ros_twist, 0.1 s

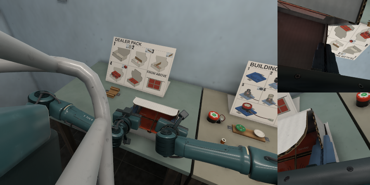R 525 -99 888, 87 -4 -48, -8 -100 -5, 2. L 529 88 893, 97 3 -23, -4 100 -4, 2. Base. Camera 75 -97 1387, 72 27 -63, 38 -92 4

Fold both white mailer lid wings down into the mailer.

right_twist: {linear: {x: -0.017, y: -0.002, z: -0.042}, angular: {x: -0.03, y: -0.30, z: 0.00}}
right_gripper: {position: 0.000}
left_twist: {linear: {x: -0.024, y: -0.002, z: -0.041}, angular: {x: 0.01, y: -0.34, z: -0.08}}
left_gripper: {position: 0.000}
cmd_vel: {linear: {x: 0.000, y: 0.000}, angular: {z: 0.00}}
